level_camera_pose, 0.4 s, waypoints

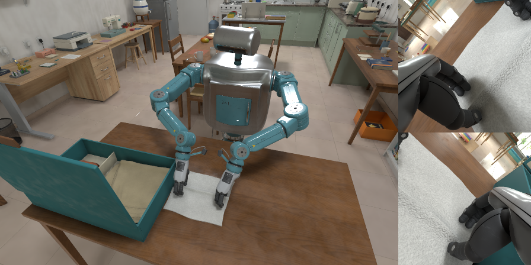R -91 776 623, 0 100 0, -31 0 -95, 37, tips 15 22 124, 21 74 125, 4 74 125. L 81 776 564, 0 100 0, 51 0 86, 37, tips 15 -21 124, 21 -73 125, 4 -73 125. Base. Camera 1592, -1 60 80, 100 2 0
R477694406500600500469500405037t500500500i500500500m500500500 L520694391500600500551500586037t500500500i500500500m500500500 B500500500

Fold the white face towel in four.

R477695406500600499469499405036t500505499i500498500 L520695391500600500549500587034t500495499i500502499m499499500 B500499500
